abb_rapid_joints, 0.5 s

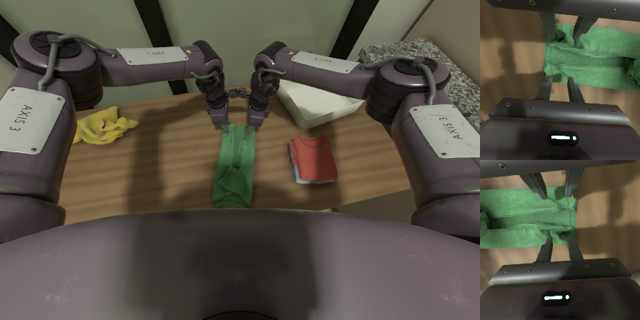R joints 80 14 -102 62 -65 5 52, 559 -38 59, -1 17 -99, 100 -5 -2, 30. L joints 88 13 -116 64 -57 16 53, 565 53 61, -3 -17 -98, -100 5 2, 30. Torso joints 762. Base. Head 0 64. Camera 120 0 672, 43 0 -90, 0 -100 0
T_ROB_R: MoveAbsJ [80.0,13.5,-102.2,61.9,-65.5,4.8,52.1], vmax, fine, tool0;
T_ROB_R: g_MoveTo 29.5;
T_ROB_L: MoveAbsJ [87.5,12.9,-116.4,64.2,-56.8,15.8,52.5], vmax, fine, tool0;
T_ROB_L: g_MoveTo 30.4;
Set_torso [762.4];
Set_base [0.0,0.0,0.0];
Set_head [0.1,64.0];

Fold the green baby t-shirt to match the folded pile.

T_ROB_R: MoveAbsJ [77.7,13.7,-102.8,61.6,-62.8,2.8,51.8], vmax, fine, tool0;
T_ROB_L: MoveAbsJ [84.7,11.7,-117.1,61.4,-54.6,14.7,51.5], vmax, fine, tool0;
